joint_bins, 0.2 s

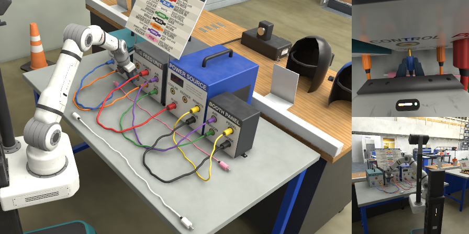R joints -47 39 86 -17 36 39, 550 478 69, 36 14 -92, 35 -94 -1, 19. Torso joints 459. Base. Camera 35 -1289 1162, 33 74 -59, 93 -36 7

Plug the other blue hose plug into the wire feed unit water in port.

128 129 126 128 129 127 1 128 128 128 128
